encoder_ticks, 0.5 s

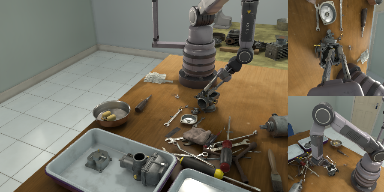R joints -31 50 125 -51 39 84, 295 65 108, -3 -59 -81, -4 -81 59, 10. Camera 1263 57 628, -83 -24 -50, -25 97 -5
1693,2621,3466,1467,2492,3001,10

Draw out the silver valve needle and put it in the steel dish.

1694,2643,3460,1450,2481,3022,10
